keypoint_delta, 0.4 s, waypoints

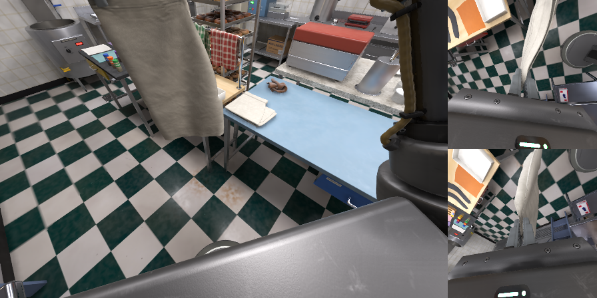R -102 38 472, -34 92 17, 29 28 -92, 6. L -251 45 427, -3 96 28, 29 28 -92, 7. Base. Head -14 52. Camera 1497, 0 78 62, 100 0 0

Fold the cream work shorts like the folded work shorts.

R502499499500501496497499505 L501499499502502497499499505 B500500602
